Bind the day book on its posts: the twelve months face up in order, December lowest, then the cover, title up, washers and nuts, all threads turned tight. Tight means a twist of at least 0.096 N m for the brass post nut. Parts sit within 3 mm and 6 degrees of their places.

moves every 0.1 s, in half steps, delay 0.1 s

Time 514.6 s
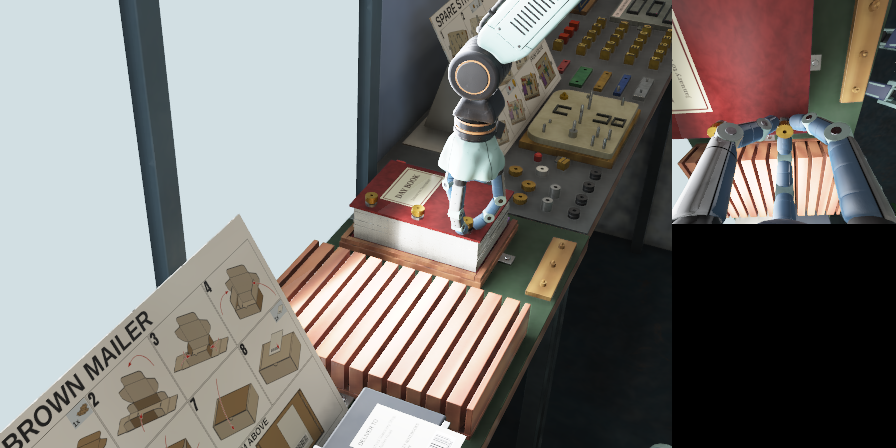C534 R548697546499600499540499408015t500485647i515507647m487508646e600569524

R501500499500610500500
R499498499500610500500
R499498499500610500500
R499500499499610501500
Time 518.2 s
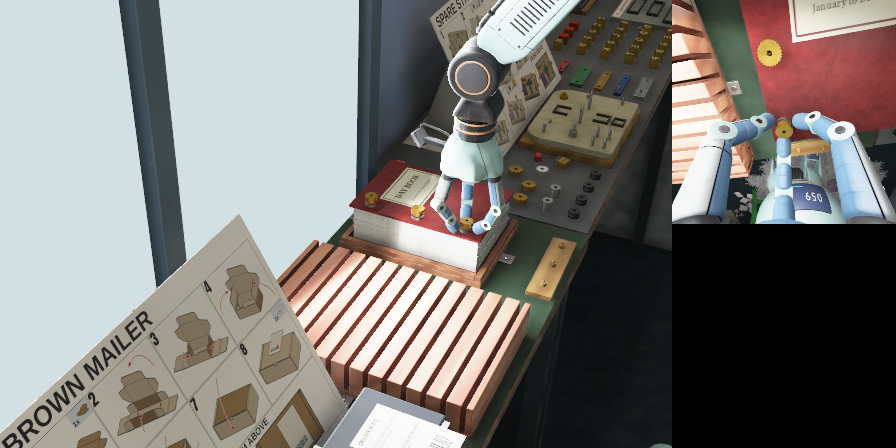C534 R548697546500600500587500550024t500479647i517510647m483510647e600569524

R500500500500392500500
R500500500500392500500
R500500500500392500500
R500500500500392500500
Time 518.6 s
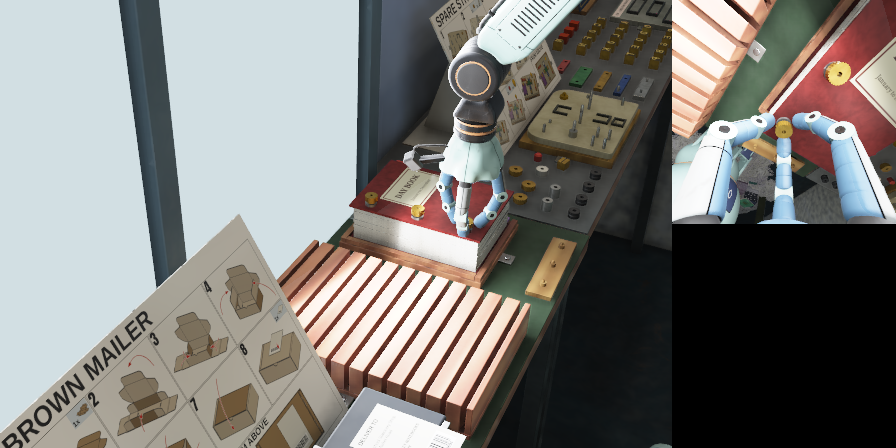C534 R548697546500600500523500597024t500479647i517510647m483510647e600569524

R500500500500392500500
R500500500500390500500
R500500500500392500500
R500500500500394500500
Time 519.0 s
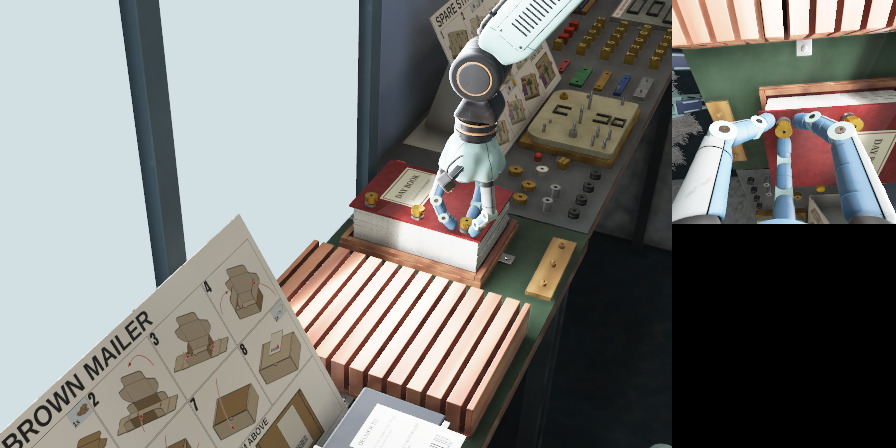C534 R548697546499600501443499582024t500479647i517510647m483510647e600569524

R500500500500394500500
R500500500500390500500
R500500500500390500500
R500500500500392500500
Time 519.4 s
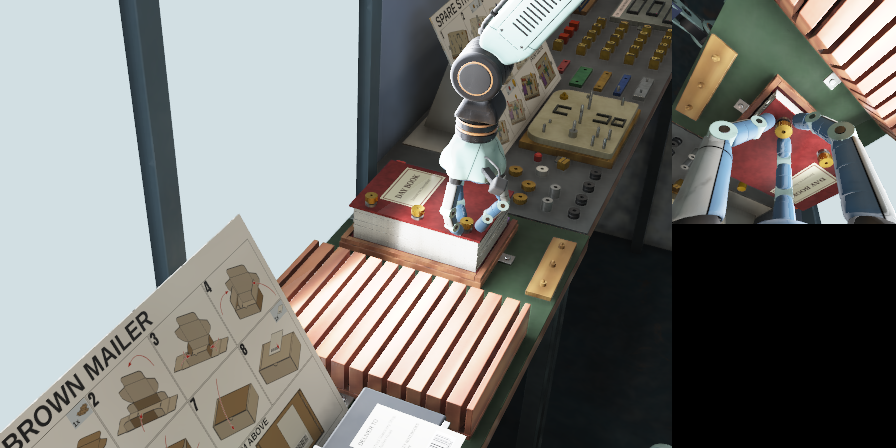C534 R548697546499600500401499515024t500479647i517510647m483510647e600569524

R500500500500392500500
R500500500500394500500
R500500500500392500500
R500500500500392500500
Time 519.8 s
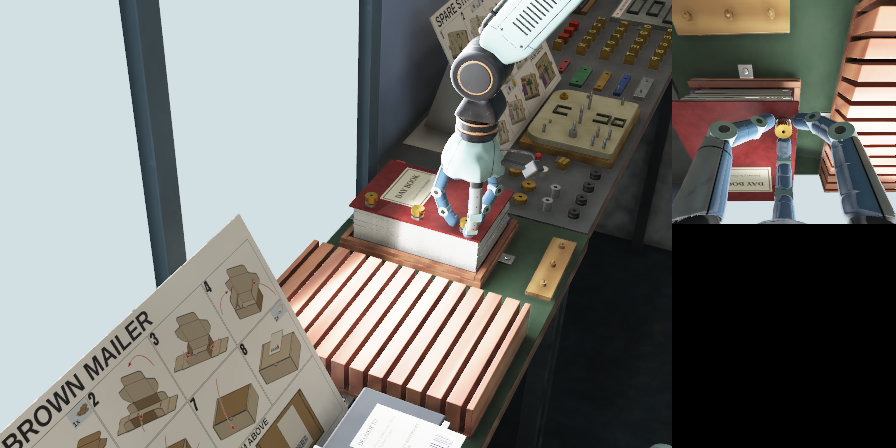C534 R548697546499600499422499438024t500479647i517510647m483510647e600569524

R500500500500392500500
R500500500500392500500
R500500500500390500500
R500500500500392500500
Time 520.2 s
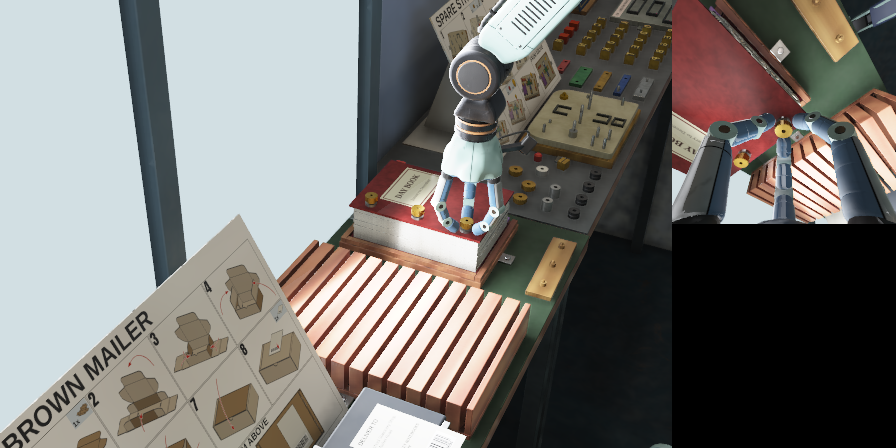C534 R548697546499600499492499400024t500479647i517510647m483510647e600569524

R500500500500392500500
R500500500500396500500t500506500i495497500m504498500
R500500500500422500500
R500498500500452500500t500506500i495497500m504498500
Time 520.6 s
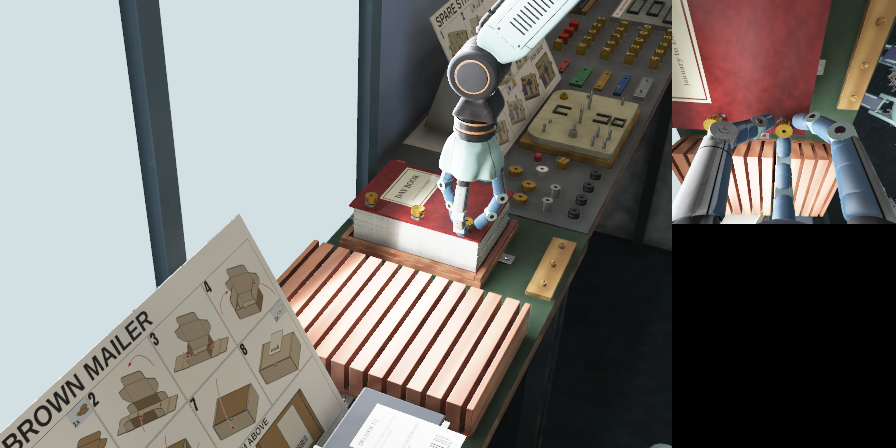C534 R548697546500600499567499426023t500480647i517510647m483510647e600569524

R500498500500476500500t500501499i499499499m504497500
Rt500503499i496498498m502499499
Rt500506497i492495496m506497497
Rt500508496i490494495m508496495
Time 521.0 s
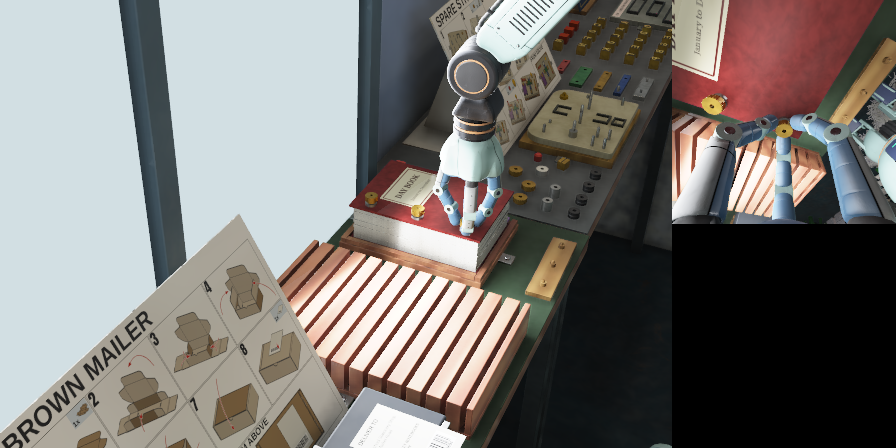C534 R548697546500600499582499443016t500484647i514508647m486508647e600569524

R500500500500508500500
R500500500500546500500t500507497
R500500500500588500500
R500498500500606500500t500507497i490494495
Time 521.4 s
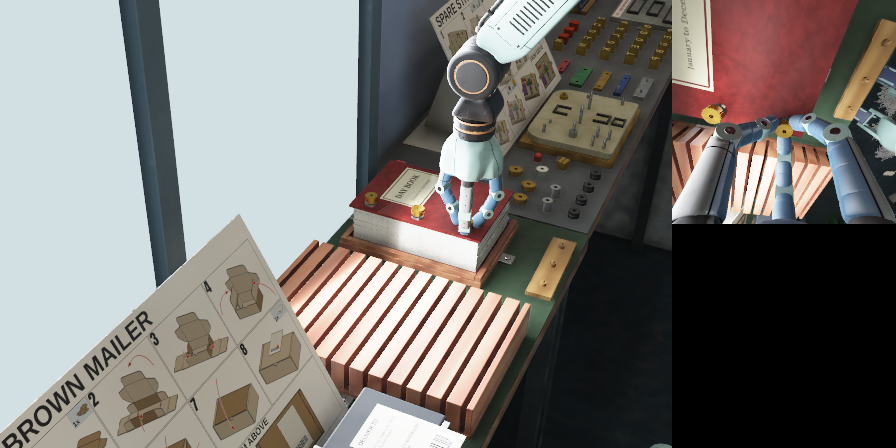C534 R548697546500600499566499425015t500485646i514508647m487508646e600569524

R500498500500610500500t500508496i489494494m508494495
R500500500500610500500t500509496i488493494m509494495
R500500500500610500500t500510496i487493493m510493495
R500498500500610500500
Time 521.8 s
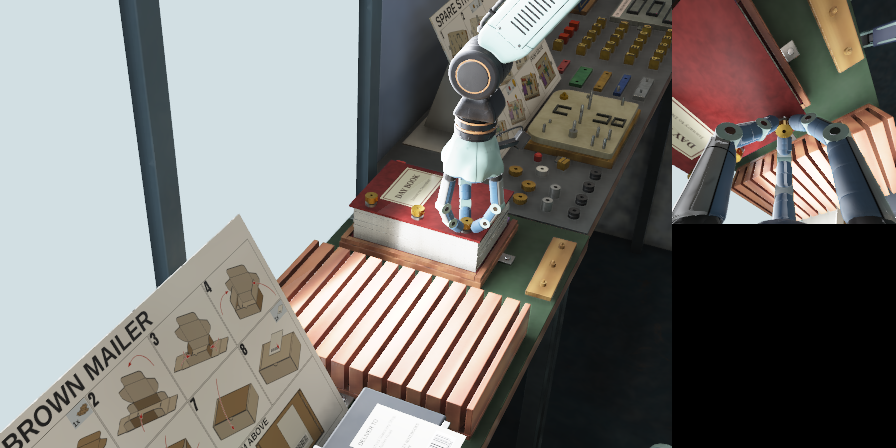C534 R548697546499600499489498401014t500485647i514507647m487508646e600569524

R500498500500610500500i487494493
R499500499500610500500
R499500499500608500500
R500498500500608500500
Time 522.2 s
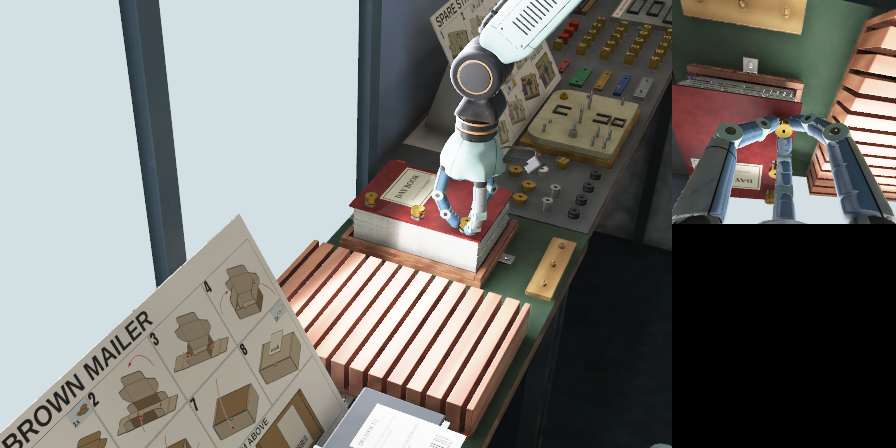C534 R548697546498600499419498441014t500485647i513507647m487507646e600569524

R499498499500610500500
R499500499500610500500
R500500500500612500500
R500498500500610500500
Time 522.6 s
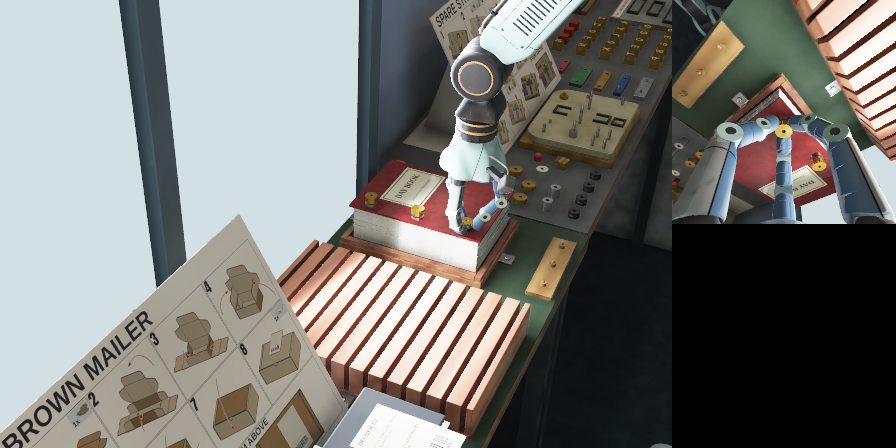C534 R548697546499600500402499521014t500485647i513507647m487507646e600569524

R499498499500608500500
R499498499500610500500
R500500500499610501500
R500500500499610501500
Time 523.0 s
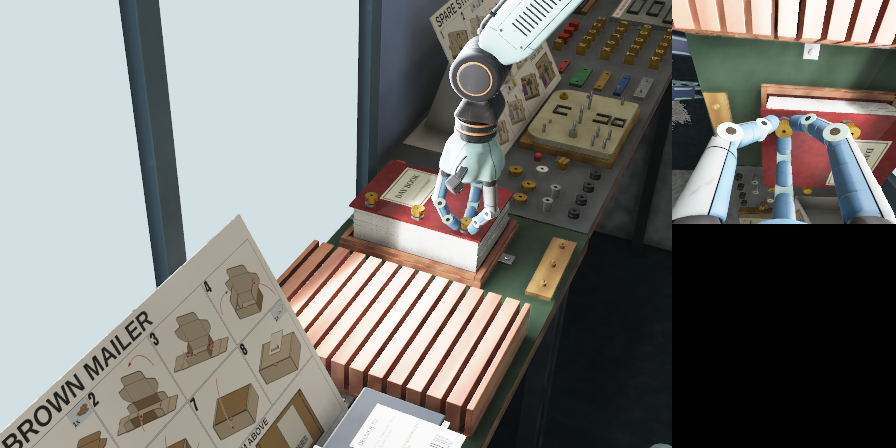C534 R548697546499600501449499586014t500485647i513508647m487508647e600569524

R500498500500610500500
R499498499500610500500
R499498499500610500500
R500498500500610500500
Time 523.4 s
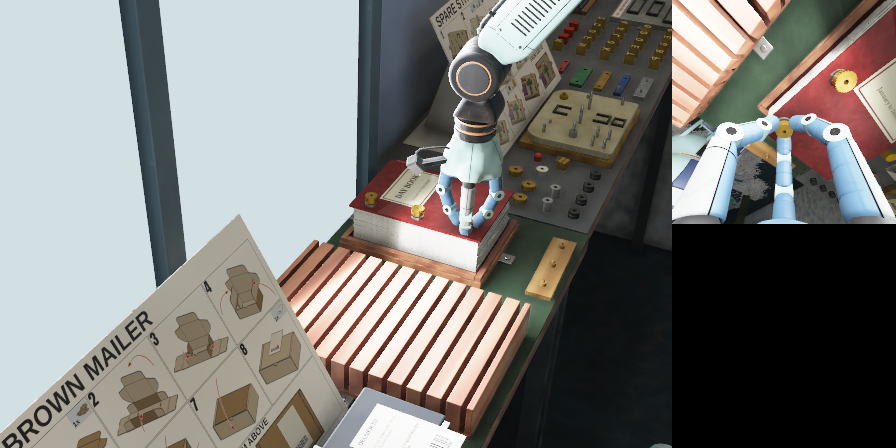C534 R548697546500600500530500595014t500485647i513508647m487508647e600569524

R500500500500610500500i489493494m511492493
R500500500500610500500
R500498500500608500500
R500498500500610500500
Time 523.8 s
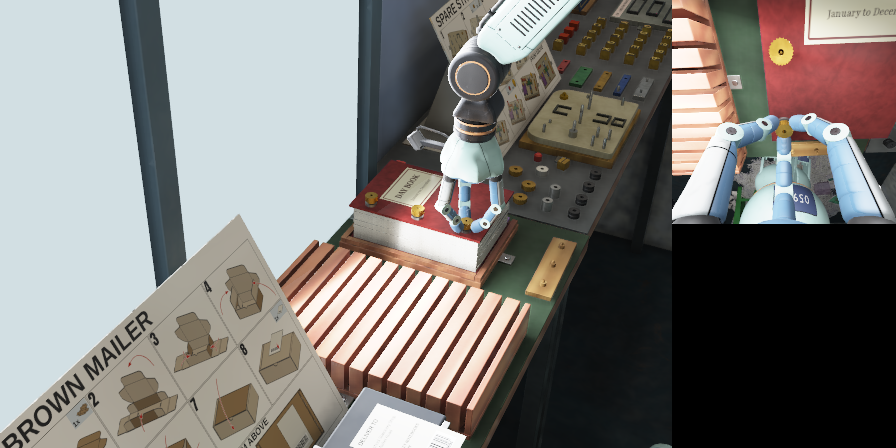C534 R548697546500600500591500542014t500485647i513508647m487508646e600569524

R500498500500604500500t500507497i491495496m508495496
R500498500500572500500t500502499i497498499m503498499
R500498500500534500500t500499500i501501500m499500500
Rt500497500i502502500m497501500
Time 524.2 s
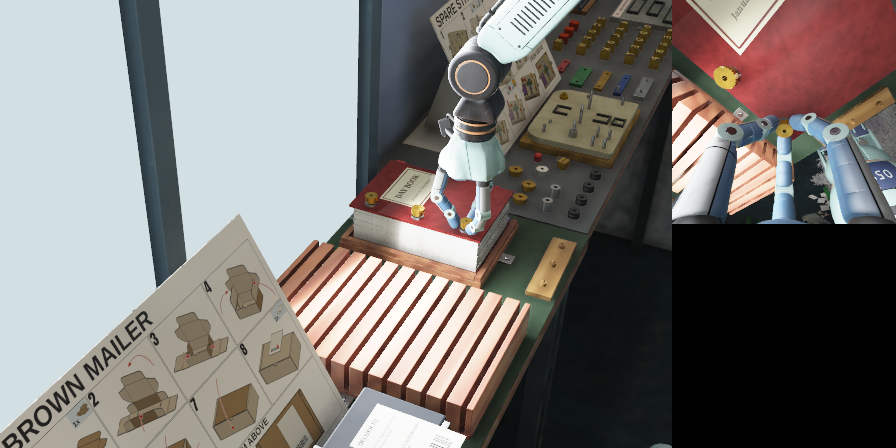C534 R548697546500600499598500480016t500484647i514508647m487508647e600569524

R500500500500502500500t500495499i504503499m496502499
hold
Rt500497500i502501500m498501500
R500500500500492500500
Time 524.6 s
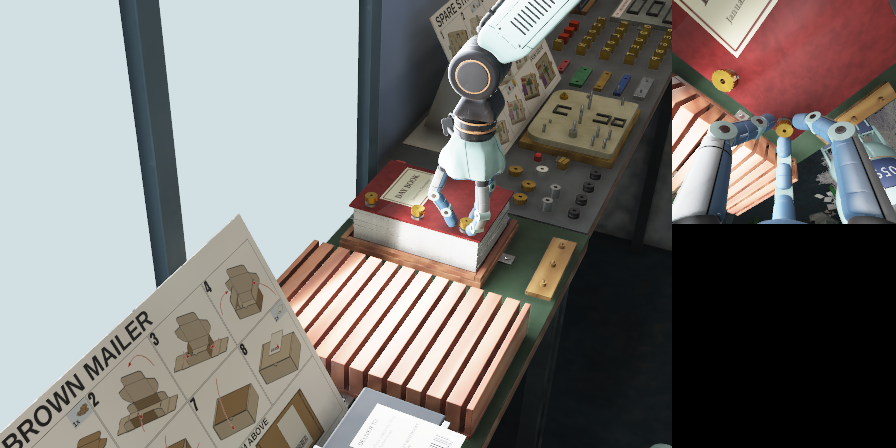C534 R548697546500600499597500477024t500480646i518510647m483510646e600569524

R500500500500454500500
R500500500500414500500
R500500500500396500500
R500500500500394500500
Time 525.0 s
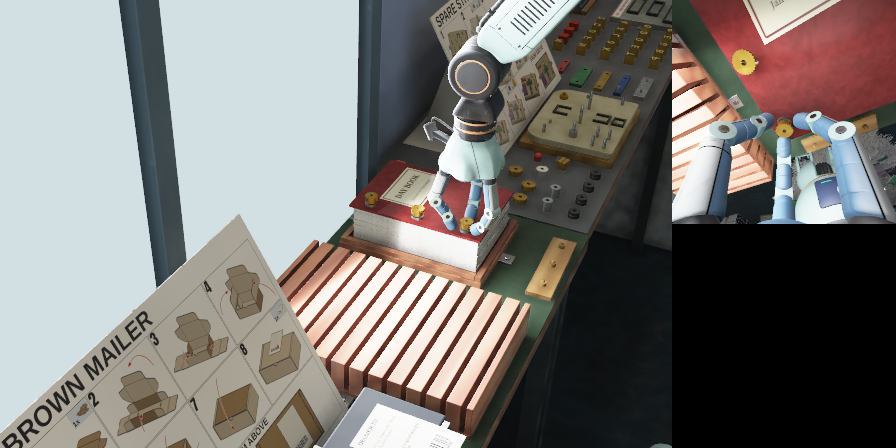C534 R548697546500600499598500521025t500479647i518511647m483510646e600569524

R500500500500392500500
R500500500500392500500
R500500500500390500500
R500500500500392500500
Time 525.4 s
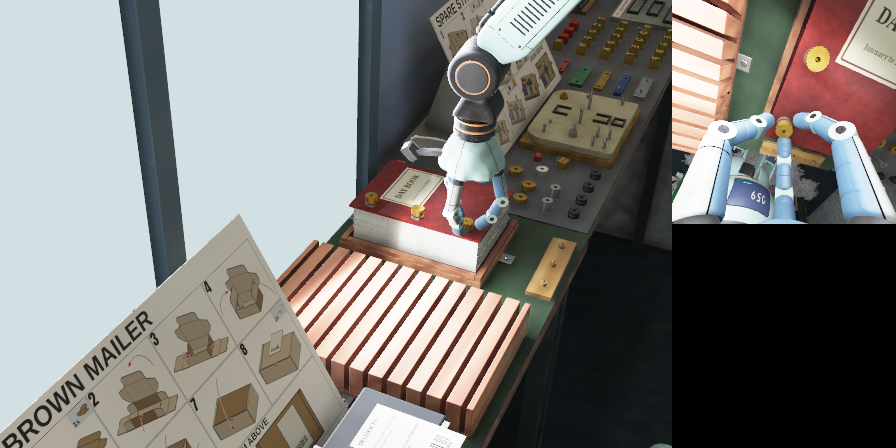C534 R548697546500600500551500586025t500479647i518510647m483510646e600569524

R500500500500392500500
R500500500500392500500
R500500500500392500500
R500500500500394500500
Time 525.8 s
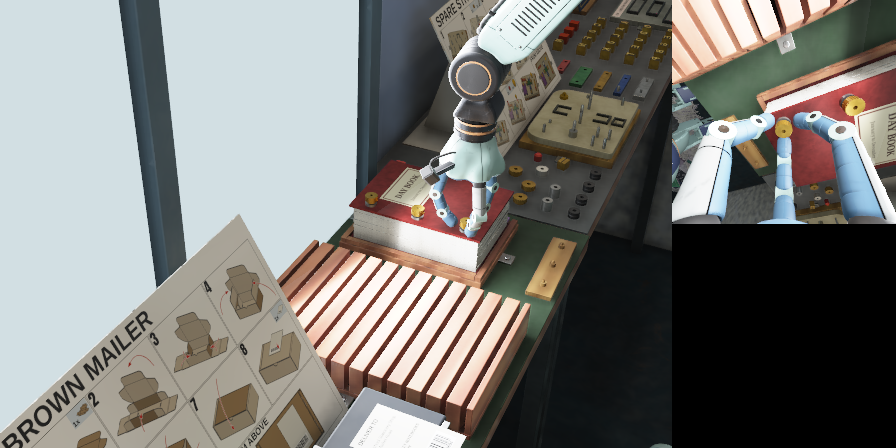C534 R548697546500600501471499596025t500479647i518510647m483510646e600569524

R500500500500394500500
R500500500500392500500
R500500500500392500500
R500500500500392500500
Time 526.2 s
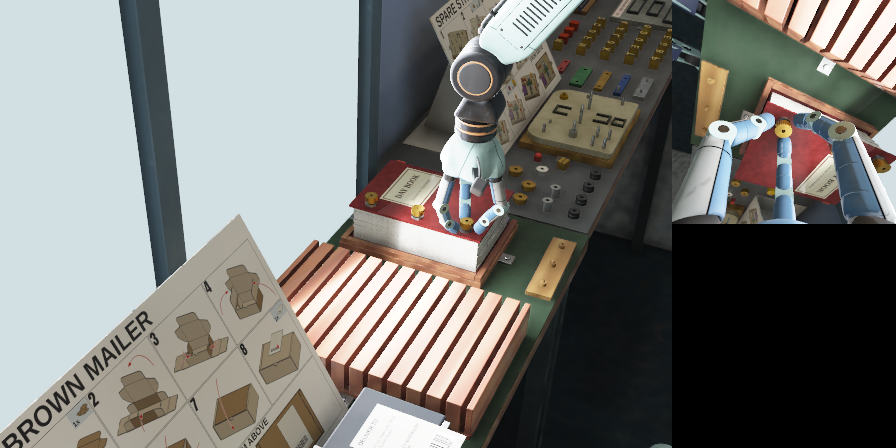C534 R548697546499600500406499535025t500479647i518510647m483510646e600569524

R500500500500392500500
R500500500500392500500
R500500500500392500500
R500500500500392500500
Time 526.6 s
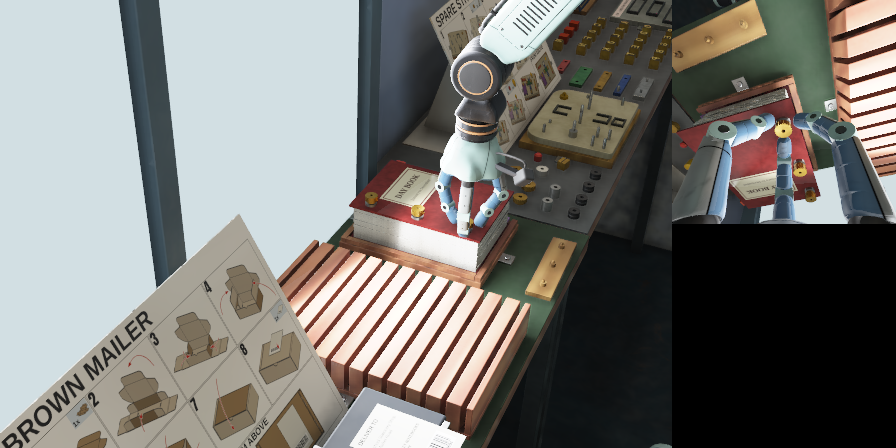C534 R548697546498600500406498465025t500479647i518510647m483510646e600569524

R500500500500392500500
R500500500500392500500
R500500500500392500500
R500500500500392500500
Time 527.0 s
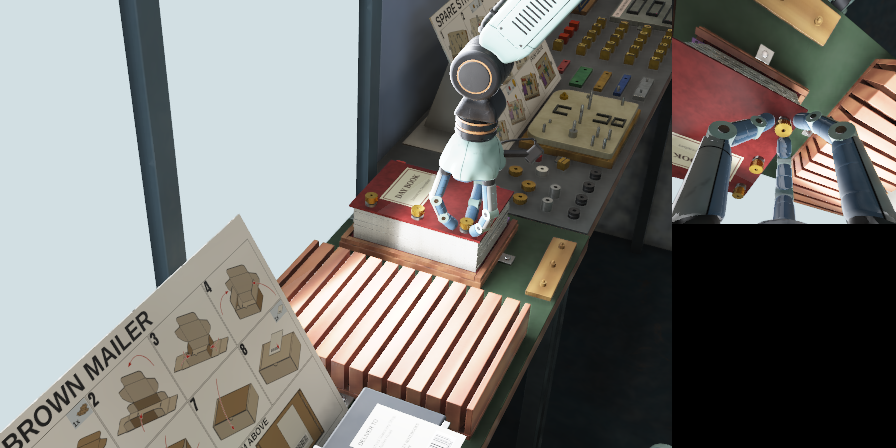C534 R548697546499600499463498407025t500479647i518510647m483510646e600569524

R500500500500392500500
R500500500500392500500
R500500500500392500500
R500500500500398500500t500506499i495497499m504498500
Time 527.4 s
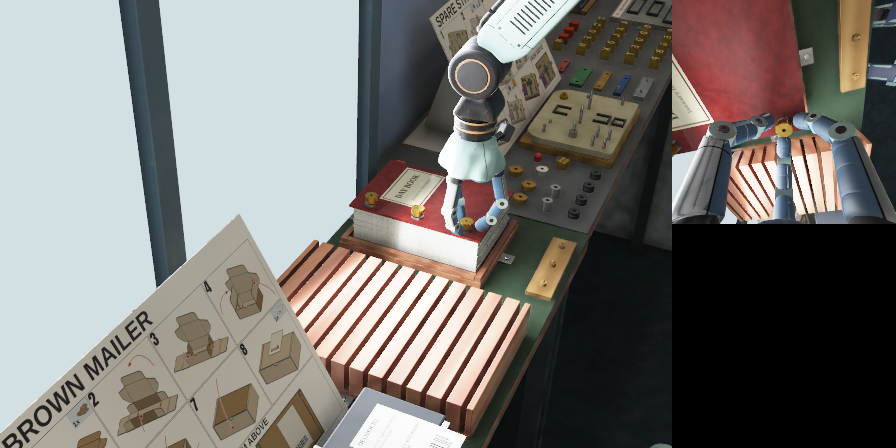C534 R548697546500600498542499409025t500479647i518510647m483510646e600569524

R500500500500422500500t500506499
R500498500501450501500t500505500i495497500m504497500
R500498500501476501500i499500500m504497500
R500500500500494500500t500499500m502499500
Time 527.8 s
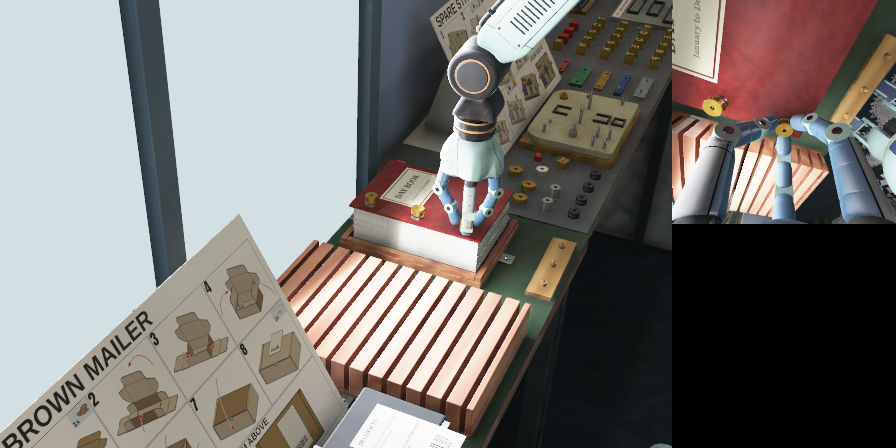C534 R548697546500600499581500442017t500484647i515509647m486508647e600569524

Rt500503498i495496497m504498497
Rt500507496i491494495m508496495
R500500500500508500500t500507497
R500500500500546500500t500506498
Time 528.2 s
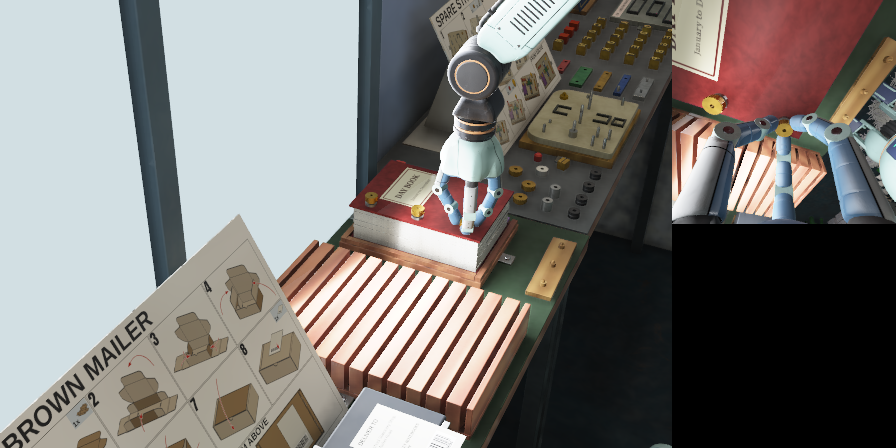C534 R548697546500600499581499442015t500484646i514508646m487507646e600569524

R500498500500588500500
R500498500500606500500
R500500500500608500500t500507497i490495495m508495496
R500500500500608500500t500508496i489494494m509494495
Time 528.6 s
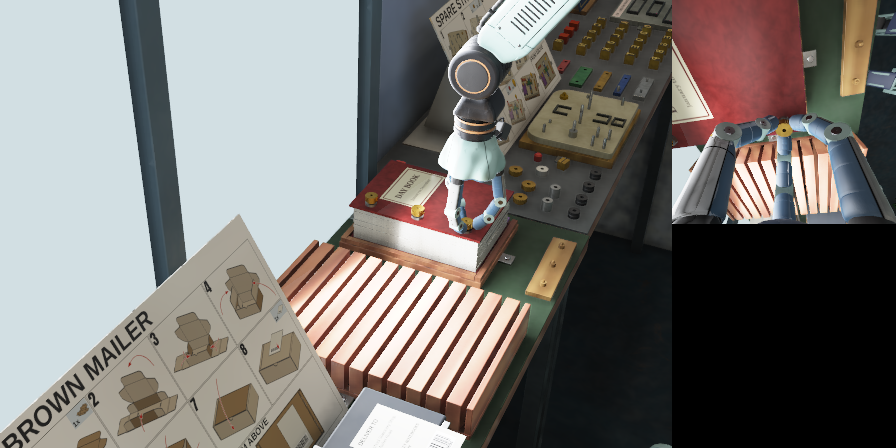C534 R548697546499600499530499405015t500484646i514507646m487508646e600569524

R500498500500610500500i488494494
R500498500500610500500
R501500499500610500500
R501498499500610500500
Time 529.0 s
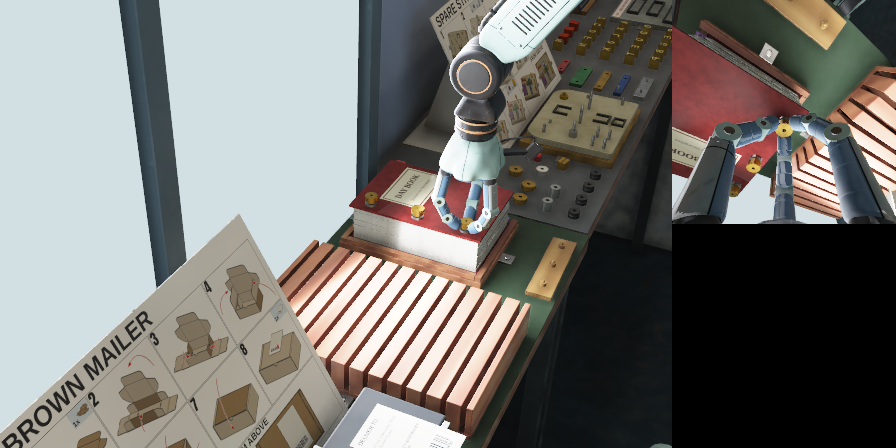C534 R548697546499600499450499414014t500485646i514507646m487508646e600569524

R500498500500610500500
R499498499500612500500
R499498499500610500500
R500498500499608501500
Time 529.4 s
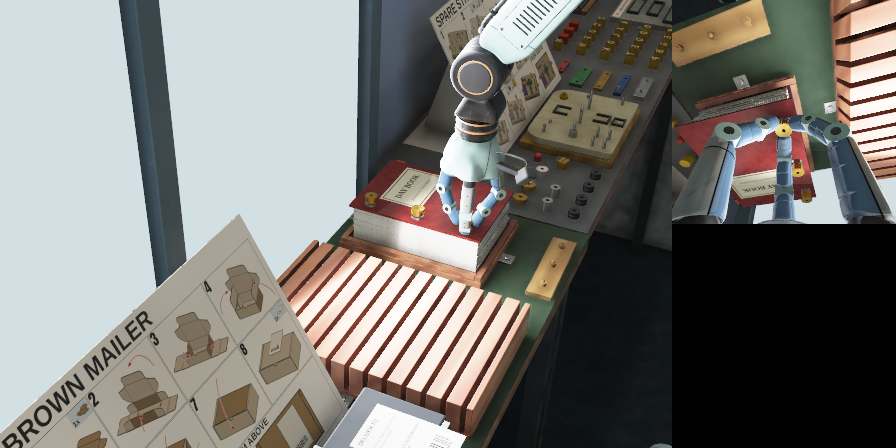C534 R548697546499600500402499480014t500484646i513507646m487507646e600569524

R500498500499610501500i490495495m509494495
R499498499500610500500
R499498499500610500500
R500498500500610500500
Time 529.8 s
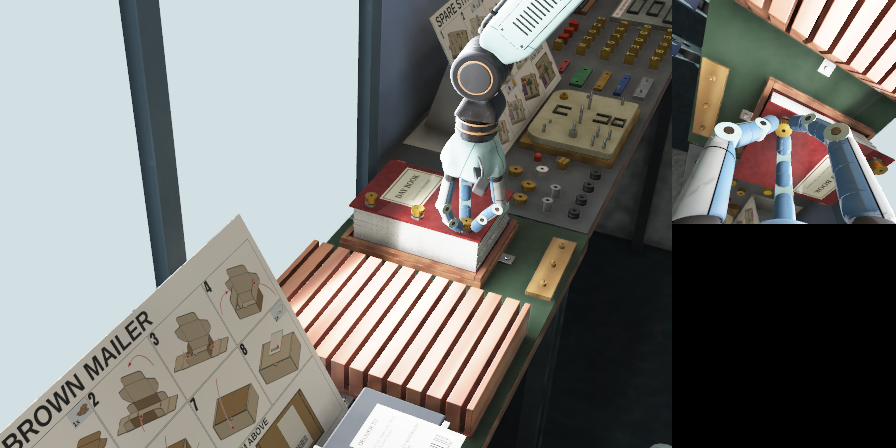C534 R548697546499600500419499558014t500484646i513507646m487507646e600569524

R500498500500610500500
R499498499500610500500
R499498499500610500500
R500498500500610500500
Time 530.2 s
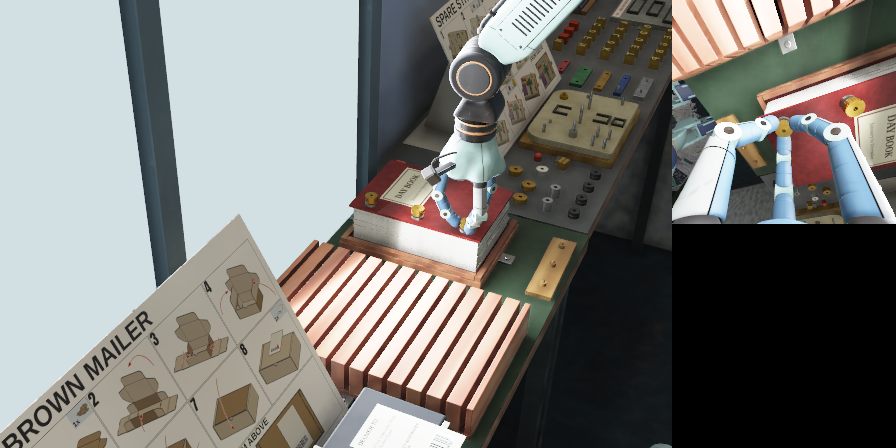C534 R548697546500600501489499599015t500485646i513508646m486508646e600569524

R500498500500610500500
R499498499500610500500
R499498499500610500500
R500498500500610500500
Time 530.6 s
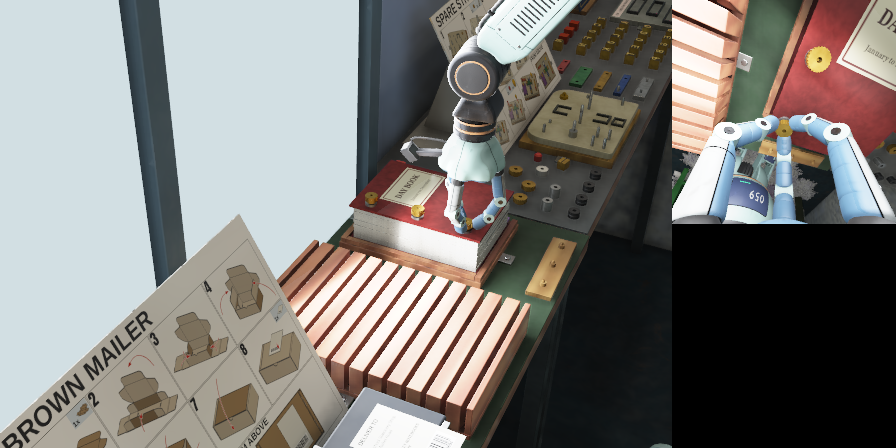C534 R548697546500600500566500575014t500485646i513508646m487508646e600569524

R500498500500610500500
R500498500500610500500
R500498500500604500500t500506497i492496496m507495496
R500498500500570500500t500502499i497498499m502498499
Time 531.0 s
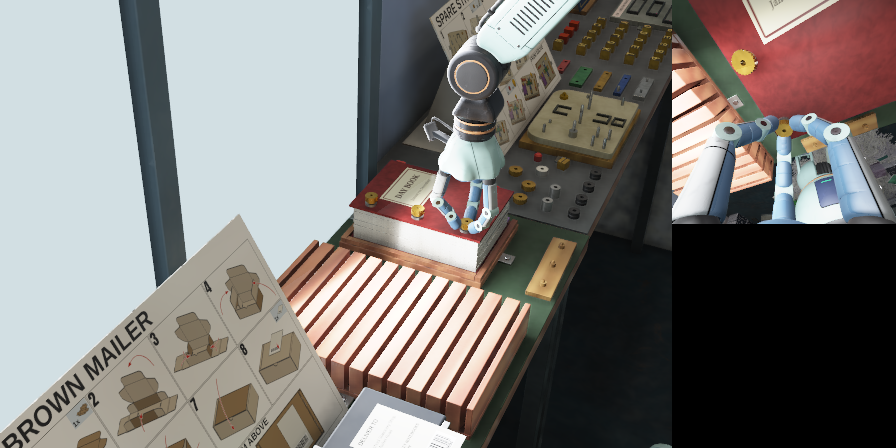C534 R548697546500600499600500502015t500485646i513508646m487508646e600569524

R500498500500534500500t500499500i501501500m499501500
R500498500501512499500t500497500i503502500m497502500
Rt500497500
hold
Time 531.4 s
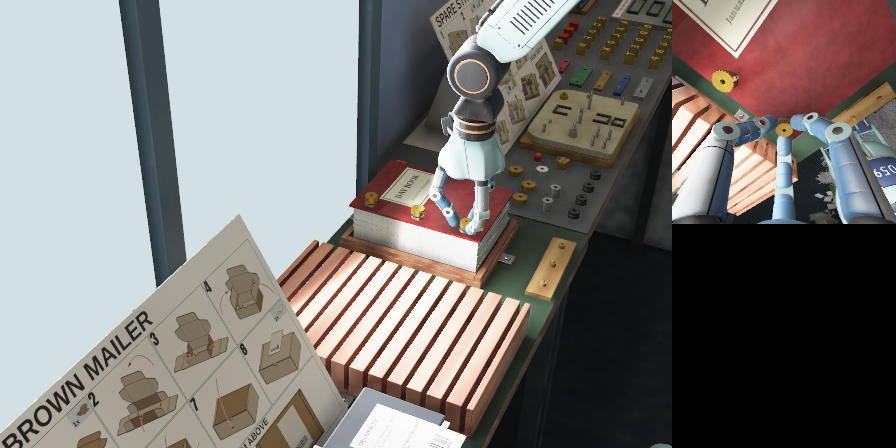C534 R548697546500600499597499477019t500483646i516509647m485509646e600569524

Ri502501500m498500500
R500502500500492500500t500499500m499500500
R500502500500458500500t500499500m499500500
R500500500500422500500
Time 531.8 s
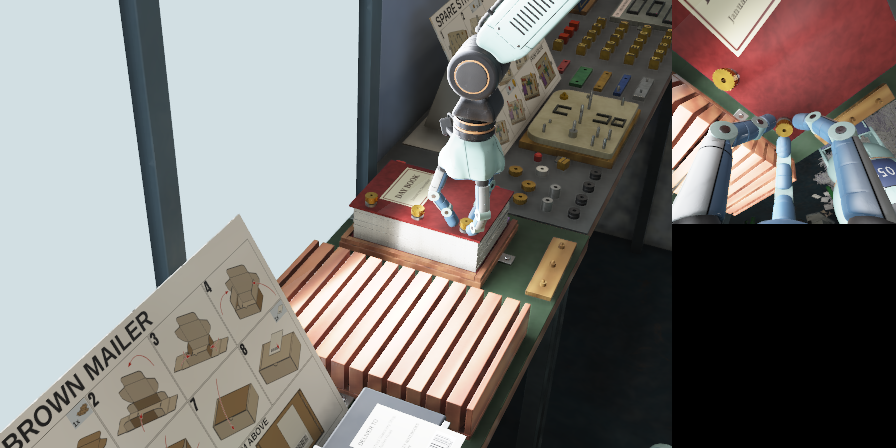C534 R548697546500600500599499484023t500481646i517510647m483510646e600569524

R500500500500404500500
R500500500499402501500
R500500500499402501500t500499500
R500500500500402500500
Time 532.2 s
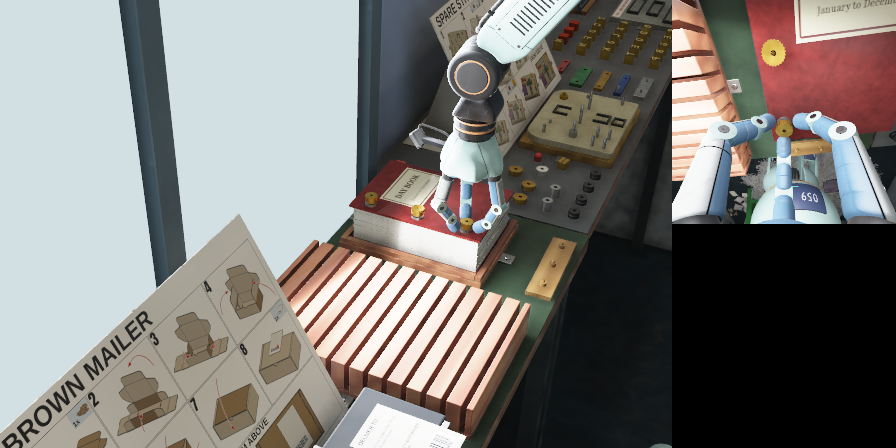C534 R548697546500600500585500552024t500480646i518510647m483510646e600569524

R501500499500402500500
R500500500500400500500
R500500500500400500500
R500500500500402500500
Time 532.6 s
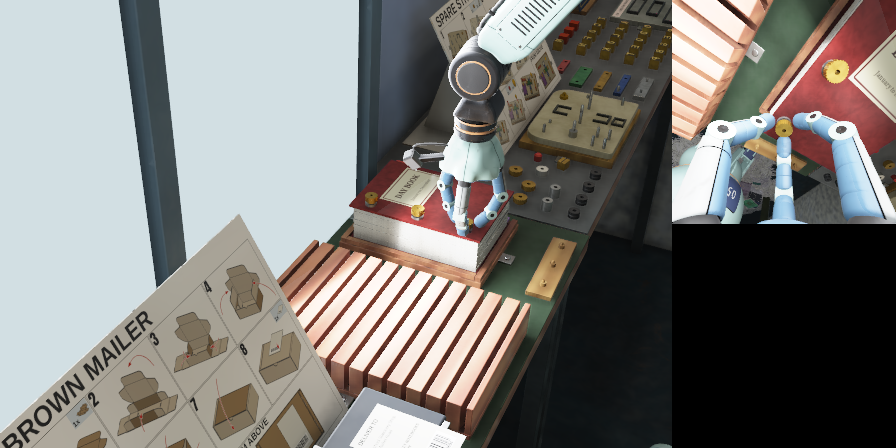C534 R548697546500600500527500596025t500479646i518510647m483510646e600569524

R500500500500402500500
R500500500500402500500
R500500500500402500500
R500498500500408500500t500504500i496497500m504498500
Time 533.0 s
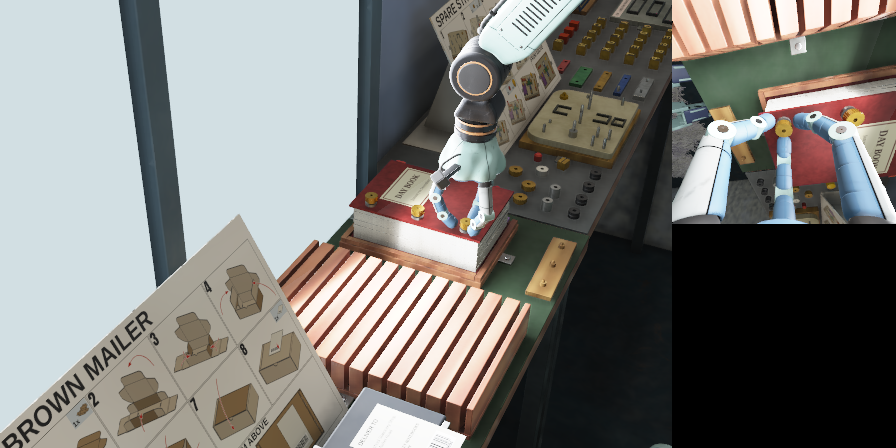C534 R548697546499600501454499589025t500479646i518510647m483510646e600569524

R500498500500428500500
R500500500500454500500i495497500
R500500500500478500500t500504501i495497500m504498500
R500500500500492500500t500502501i499500500m499500500
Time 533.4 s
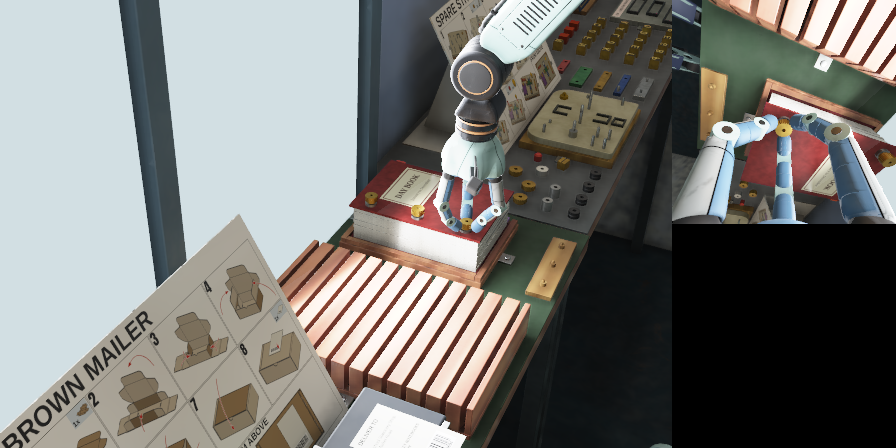C534 R548697546499600501419499558017t500483646i514508647m485508647e601568523

Rt500505498i492496496m508496496
Rt500510494i485491491m515492491
R500500500500508500500t500515491i480488486m521488487
R500500500500538500500m520489488
